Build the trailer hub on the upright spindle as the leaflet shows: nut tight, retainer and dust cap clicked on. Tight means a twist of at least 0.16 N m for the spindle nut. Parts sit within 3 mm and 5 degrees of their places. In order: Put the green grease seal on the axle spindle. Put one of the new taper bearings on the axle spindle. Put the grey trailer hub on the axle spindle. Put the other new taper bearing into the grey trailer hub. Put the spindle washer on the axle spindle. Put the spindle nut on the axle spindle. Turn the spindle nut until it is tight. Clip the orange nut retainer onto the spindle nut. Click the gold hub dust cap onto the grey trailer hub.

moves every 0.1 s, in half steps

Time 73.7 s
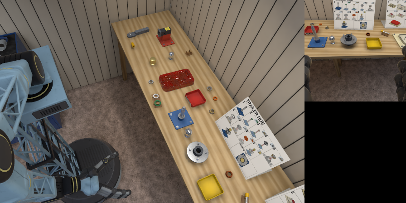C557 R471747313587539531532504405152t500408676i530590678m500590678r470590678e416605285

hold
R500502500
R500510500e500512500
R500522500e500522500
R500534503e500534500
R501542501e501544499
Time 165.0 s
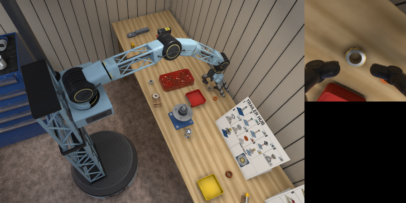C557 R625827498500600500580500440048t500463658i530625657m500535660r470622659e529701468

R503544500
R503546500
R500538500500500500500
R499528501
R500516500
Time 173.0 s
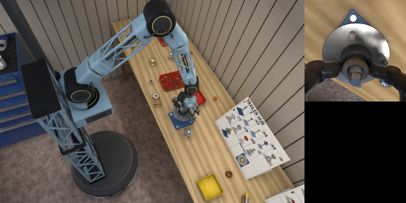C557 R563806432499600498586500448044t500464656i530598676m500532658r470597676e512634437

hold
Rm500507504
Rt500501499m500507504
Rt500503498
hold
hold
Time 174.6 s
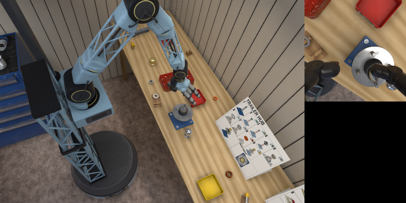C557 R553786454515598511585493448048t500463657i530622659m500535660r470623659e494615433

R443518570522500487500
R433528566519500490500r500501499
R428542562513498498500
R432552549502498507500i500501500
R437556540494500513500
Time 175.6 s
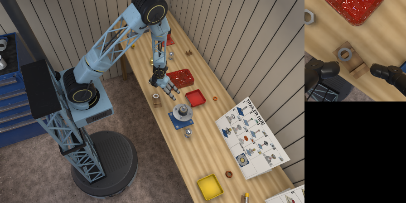C557 R525809476508599512585499448048t500463657i530625657m500535660r470624657e502628450

R467562510484500512500
R475560507484500509500
R485552505486500506500
R492530503492500503500
hold
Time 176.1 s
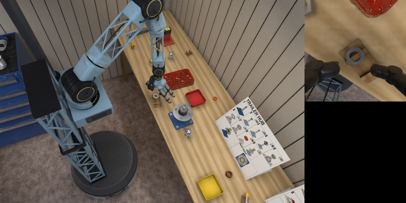C557 R519822478500600500585500448048t500463657i530625657m500535660r470624657e500640472

hold
hold
R500516500
R499532499
R500542497
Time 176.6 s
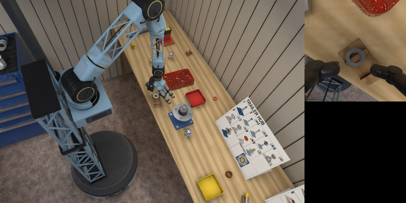C557 R519825478500600500585500448048t500463657i530625657m500535660r470624657e502643473

R500542497
R499536499
R499528499
R500514500
hold
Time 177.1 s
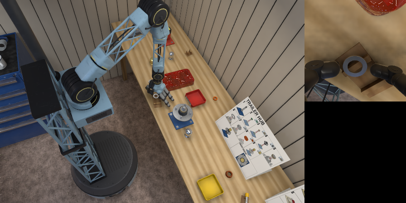C557 R519834477500600500586500448048t500463657i530625657m500535660r470624657e507650472

hold
R500500500t500501501m500498500
Rt500505501m500495500
hold
Rt500504500m500495500
Rt500503500m500495500
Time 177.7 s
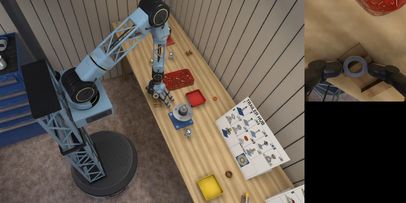C557 R519834477500600500586500448040t500467658i530625657m500530660r470624657e508650472

Rt500506500m500495500
Rt500505500m500495500
Rt500500499m500499500
R500496500t500500499i500498501m500495498r500498502
R500478500t500501498i500496504m500494497r500493506
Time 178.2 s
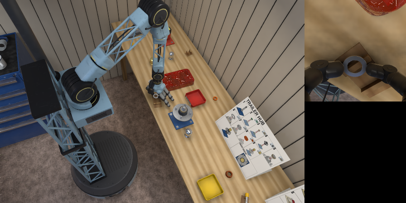C557 R519833477500600500585500448034t500469658i530624658m500527660r470624657e507650472

R503452500500498500500t500503499i500494505
R510424495500492500500t500504499i500492506m500495498r500492506
R521406489500484500500t500503499i500492506m500496499r500492506
R535400475499476501500i500492506r500492506e450420466
R546404461499470501500t500503499i500492505m500495498r500492505e461426454
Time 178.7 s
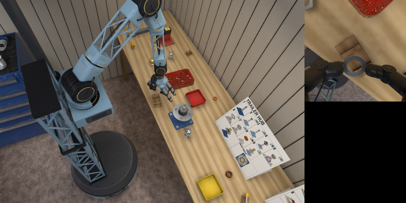C557 R523814475500600500590500457033t500470658i530614665m500526660r470613666e496633468

R556414446499466501500t500504499i500492505m500494498r500492505
R560424438499466501500i500492505m500493497r500492505
R565432430499466501500t500505498i500492505m500492497r500492505
R567440425500466500500t500506498i500492505m500491496r500493504
R568448421500466500500i500493503m500490496
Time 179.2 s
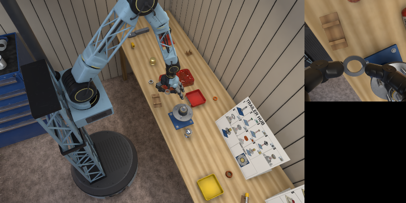C557 R538794459500600500599500487033t500470658i530602673m500526660r470601674e493620450

R568454418500468500500i500495502r500497501
R570460415500468500500i500496501r500497501
R570468412500468500500i500497501r500497501
R569478414500468500500r500497501
R566490420500470500500
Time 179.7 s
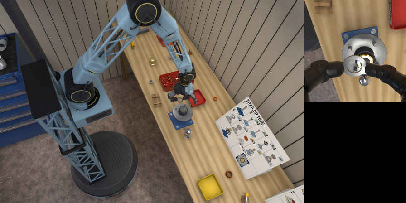C557 R556785437500600500598500518033t500470658i530595676m500526660r470596675e497617430

R553504435500476500500
R537516455499482499500
R519514479499490499500
R505504494
R500498500t500505498i500499501m500491497r500499500
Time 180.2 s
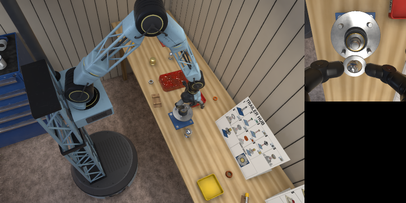C557 R565787426500600500595500532033t500470658i530595676m500526660r470595676e503621423

Rt500504499m500494498
Rt500503499i500504499m500495498r500504498
Ri500507497r500507497
R496508507i500507496r500508497
R493524520501500499500i500506497r500506497
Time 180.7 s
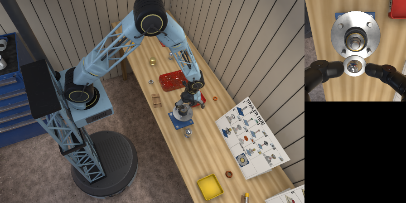C557 R564787427500600500595500531033t500470658i530600674m500526661r470600674e503621423

R490538529
R492542527501500499500
R495538517
R496532507i500501499r500502499
R499526501
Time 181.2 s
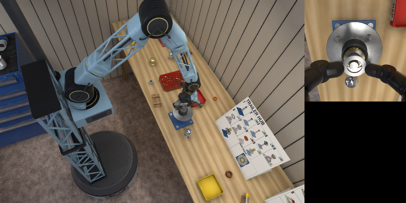C557 R563797432501600501595499531033t500470658i530604672m500526661r470603672e508626426

R499524499
R499524499
R500524500501500499500
R500518500
hold
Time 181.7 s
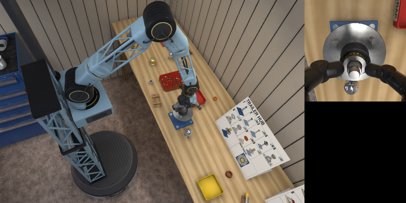C557 R563803432501600501595498531033t500470658i530605671m500526661r470605671e512630426

R500502500
hold
Ri500499500
Rt500502500m500497499
Rt500501500i500501500m500499500
Rt500499500i500501500m500501500
hold
Rt500498500m500502500
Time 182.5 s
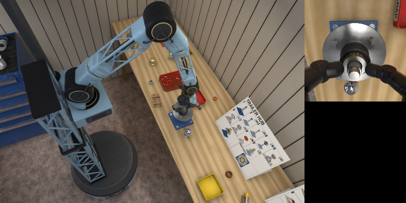C557 R563803432502600501595498531033t500470658i530605671m500526660r470605671e512630426

Rt500497500m500502500
Rt500493501i500501499m500506500r500501499
R500500500t500491502i500510494m500507499r500510494
Rt500493502i500514490m500506500r500513491
Rt500498500i500514489r500515489
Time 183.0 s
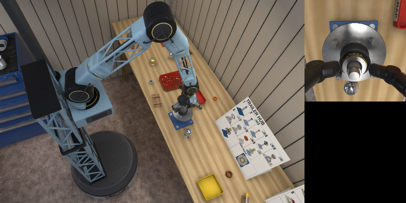C557 R563803432502600501595498531048t500462659i530613666m500533660r470612667e512630426

Ri500510492r500511492
Ri500507494r500507494
Rt500501499i500504497r500504497
R500488500r500501499
R500468500i500504497
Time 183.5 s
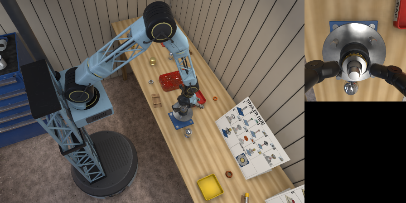C557 R563802432502600501595498531048t500463658i530622660m500534660r470622660e512630426

R495450506500498500500i500503497r500504496
R488440516500496500500r500503497
R474454538499488501500r500503497
R458482565499476501500r500504496
R445506585499468501500
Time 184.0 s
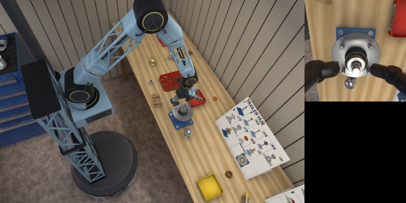C557 R558791440502600501592498540048t500463658i530625657m500534660r470622659e503621429

R441512590499466501500
R440512588500466500500
R440514588500466500500
R441516590500466500500
R440518588499466501500
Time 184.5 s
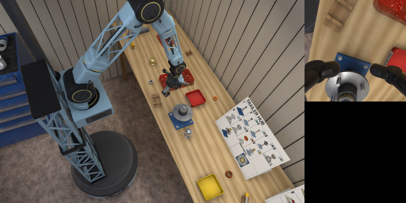C557 R542795463501600501575499566048t500463658i530625657m500534660r470622659e498621443

R441518587499466501500
R441518587500466500500
R441522587500468500500
R441526587500468500500
R443532585500466500500
